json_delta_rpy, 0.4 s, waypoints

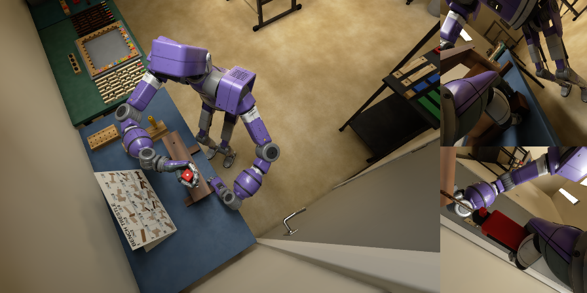R 493 239 1213, 47 88 -1, -88 47 2, 0, tips 14 40 120, 18 55 121, 4 45 120, -12 51 121. L 398 250 821, 9 -28 -96, 50 84 -20, 38, tips 13 -21 124, 19 -73 125, 1 -74 125, -15 -75 121. Base. Camera 578 470 2111, -29 -23 -93, -49 87 -6

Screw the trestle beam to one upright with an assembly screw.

{"right": {"position": {"x": 2.6, "y": 0.5, "z": -8.8}, "rotation": {"roll": 0.0, "pitch": 0.1, "yaw": -1.9}, "thumb": {"thumb_x": 6.1, "thumb_y": 32.4, "thumb_z": -17.6}, "index": {"index_x": 1.3, "index_y": -19.5, "index_z": -8.1}, "middle": {"middle_x": 1.1, "middle_y": -7.5, "middle_z": -3.8}, "ring": {"ring_x": 0.0, "ring_y": -2.2, "ring_z": -1.2}}, "left": {"position": {"x": 0.2, "y": -0.4, "z": -7.3}, "rotation": {"roll": -0.1, "pitch": 1.2, "yaw": 0.4}, "grip": 0.24, "thumb": {"thumb_x": 7.0, "thumb_y": -49.8, "thumb_z": -23.9}, "index": {"index_x": 0.7, "index_y": 32.9, "index_z": -11.9}, "middle": {"middle_x": 1.8, "middle_y": 18.1, "middle_z": -6.1}, "ring": {"ring_x": 1.2, "ring_y": 7.1, "ring_z": -0.9}}, "base": {"forward": -0.7, "left": -0.2, "turn_left": 0.0}}
